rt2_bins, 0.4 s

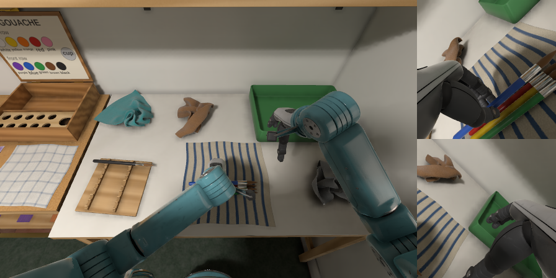R 467 -189 211, 0 0 -100, 100 0 0, 96, tips 15 -12 123, 21 106 124, 4 106 125. L 417 -29 51, 0 0 -100, -100 0 0, 7, tips 15 -34 124, 21 -56 126, 4 -56 125. Base. Head 0 52. Camera 120 0 651, 62 0 -78, 0 -100 0

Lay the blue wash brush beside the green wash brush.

0 128 128 128 128 128 128 0 128 128 128 128 128 128 128 128 128 128 125 118 128 128 128 255 128 128 128 128 128 128 128 128 128 128 128 128 128 128
